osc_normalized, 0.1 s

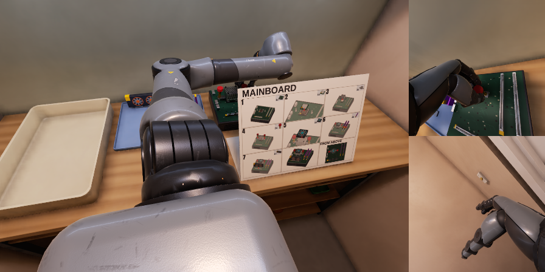R 514 -296 405, 79 61 -4, 61 -79 8, 96, tips 17 -13 122, 29 106 123, 6 107 125, -18 107 121. L 363 712 120, 1 -1 -100, 53 -84 1, 21, tips 17 -28 124, 25 -65 125, 6 -66 125, -13 -40 67. Head 79 49. Camera 66 77 579, 13 64 -76, 98 -19 0

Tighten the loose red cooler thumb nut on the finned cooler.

[0.000, 0.000, 0.000, 0.000, 0.000, 0.000, -1.00, 0.000, 0.000, 0.000, 0.000, 0.000, 0.000, 0.000, 0.000, 0.000, 0.000, 0.000, 0.000, 0.000, 0.000, 0.000, 0.000, -0.006, 0.063, 0.66, -0.003, 0.007, 0.000, -0.001, 0.011, 0.000, 0.000, 0.012, 0.000, 0.000, 0.000, 0.000, 0.000, 0.000]
